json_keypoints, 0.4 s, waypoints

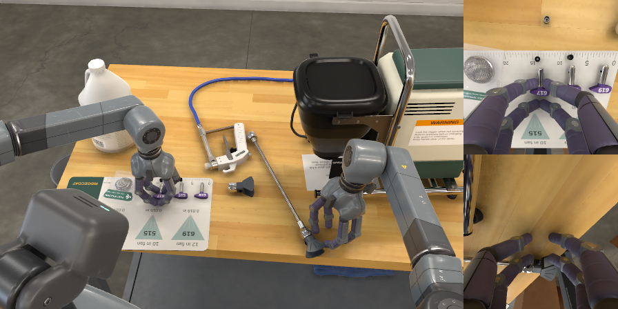R 664 -203 23, -17 12 -98, -59 -81 0, 28, tips 22 -24 176, 22 24 176, -22 23 176, -22 -23 176. L 603 267 21, 0 0 -100, 35 -94 0, 4, tips 22 11 176, 22 -13 175, -22 -9 175, -22 6 175. Camera -63 -275 1090, 61 29 -74, 40 -91 -2
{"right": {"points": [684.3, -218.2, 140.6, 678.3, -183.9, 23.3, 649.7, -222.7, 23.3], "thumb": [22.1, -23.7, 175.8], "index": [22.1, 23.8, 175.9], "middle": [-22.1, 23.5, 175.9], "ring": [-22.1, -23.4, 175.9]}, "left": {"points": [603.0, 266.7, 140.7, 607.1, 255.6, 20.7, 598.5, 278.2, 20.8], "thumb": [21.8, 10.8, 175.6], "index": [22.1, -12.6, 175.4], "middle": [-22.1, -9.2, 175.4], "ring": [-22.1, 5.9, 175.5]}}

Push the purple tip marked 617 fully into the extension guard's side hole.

{"right": {"points": [684.2, -218.3, 140.3, 678.2, -183.9, 23.0, 649.6, -222.7, 23.0], "thumb": [22.1, -23.8, 175.8], "index": [22.1, 24.0, 176.0], "middle": [-22.1, 24.0, 176.0], "ring": [-22.1, -23.2, 176.0]}, "left": {"points": [603.3, 266.3, 156.1, 606.6, 257.1, 36.1, 599.5, 275.8, 36.2], "thumb": [21.8, 6.3, 173.9], "index": [22.1, -6.0, 172.9], "middle": [-22.1, -2.9, 172.9], "ring": [-22.1, -1.6, 172.3]}}
